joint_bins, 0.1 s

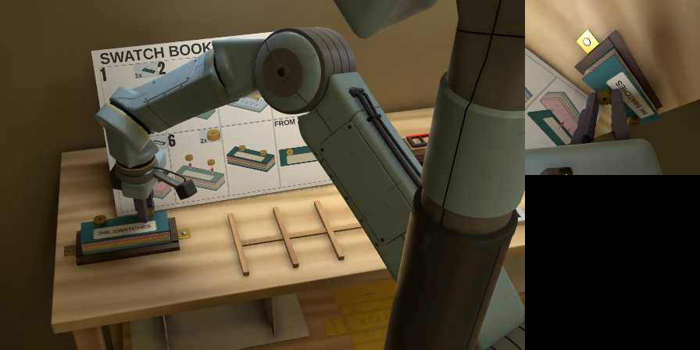R joints -22 51 26 79 -42 65 -30, 552 363 56, 0 0 -100, -91 42 0, 19. Torso joints 425. Base. Camera -272 338 763, 77 -17 -62, -22 -98 0

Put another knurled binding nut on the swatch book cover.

123 127 119 126 137 127 164 34 128 128 128 128
